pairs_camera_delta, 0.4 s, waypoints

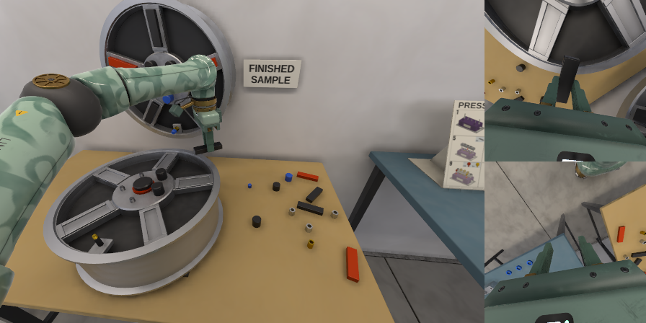R 494 192 153, 0 82 57, -93 -21 30, 50. L -108 -51 594, -1 83 56, -45 -50 74, 25. Base. Head 21 34. Camera 527, 0 -83 -56

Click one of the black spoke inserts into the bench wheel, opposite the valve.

R: position x=+0 y=+0 z=+0 | L: position x=-78 y=-8 z=+10 rotation rx=-0.1 ry=-21.2 rz=-14.4 grip=-10 | base forward=+0 left=+0 turn_left=+0.0 | head pan=+0.1 tilt=+0.1
